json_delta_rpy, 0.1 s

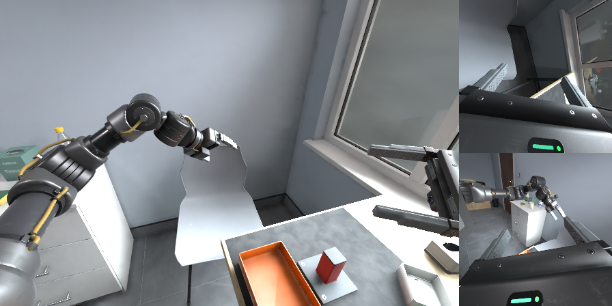R 442 -131 375, 12 99 -8, 93 -8 35, 110. L 675 233 233, 66 -38 -64, 4 -84 54, 110. Base. Head 17 30. Camera 135 28 562, 83 26 -50, 30 -95 0

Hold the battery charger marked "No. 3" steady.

{"right": {"position": {"x": -0.2, "y": -0.6, "z": -0.1}}, "left": {"position": {"x": 0.3, "y": 0.0, "z": -0.2}, "rotation": {"roll": 0.0, "pitch": 0.0, "yaw": -0.3}}, "base": {"forward": 10.4, "left": -0.2, "turn_left": -3.0}}
